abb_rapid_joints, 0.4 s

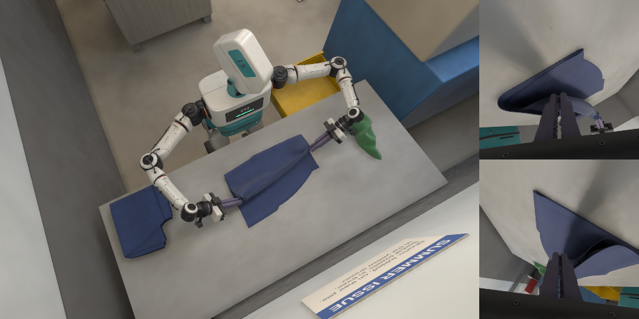R joints 97 62 -88 81 141 -75 87, 522 -218 912, 8 81 -59, -93 -15 -34, 4. L joints 85 79 -79 100 139 -72 86, 433 244 873, 7 -81 -59, 92 -17 34, 6. Torso joints 175. Base. Camera 743 -287 2154, -31 12 -94, 44 90 -2
T_ROB_R: MoveAbsJ [96.9,61.5,-88.1,80.5,141.3,-75.4,87.4], vmax, fine, tool0;
T_ROB_R: g_MoveTo 3.6;
T_ROB_L: MoveAbsJ [84.9,79.0,-79.3,100.4,139.4,-72.5,86.0], vmax, fine, tool0;
T_ROB_L: g_MoveTo 6.2;
Set_torso [174.6];
Set_base [0.0,0.0,0.0];

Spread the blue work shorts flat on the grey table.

T_ROB_R: MoveAbsJ [93.3,57.3,-89.9,73.1,142.3,-72.9,94.3], vmax, fine, tool0;
T_ROB_R: g_MoveTo 0.9;
T_ROB_L: MoveAbsJ [83.4,77.0,-80.9,97.6,139.3,-69.8,96.3], vmax, fine, tool0;
T_ROB_L: g_MoveTo 1.2;
Set_base [-0.1,0.0,0.0];
